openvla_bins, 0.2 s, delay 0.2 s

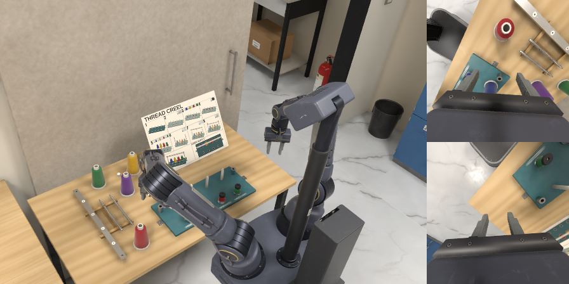R 276 42 1934, -6 77 64, -100 -7 -2, 43. L -232 231 1680, -7 76 64, -93 -29 24, 85. Base. Camera 1436, 7 -76 -64

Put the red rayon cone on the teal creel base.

128 128 128 128 128 128 99 115 147 114 128 128 128 197 128 128 128
